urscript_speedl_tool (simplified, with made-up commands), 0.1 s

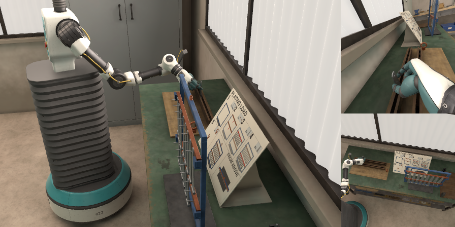R 137 805 1711, 75 65 6, 10 -2 -99, 10, tips 15 30 124, 15 65 125, 7 44 69, -10 41 60, -22 40 55. Base. Camera 1681, -2 49 87, 100 3 0

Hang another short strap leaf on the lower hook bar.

speedl(in_tool([0.107, 0.009, -0.165, 0.00, 0.00, 0.00]), a=5)
rq_move(255)
set_thumb([0.000, 0.000, 0.000])
set_index([0.000, 0.000, 0.000])
set_middle([0.000, 0.000, 0.000])
set_ring([0.000, 0.000, 0.000])
set_little([0.000, 0.000, 0.000])
set_base([0.000, 0.000, 0.00])
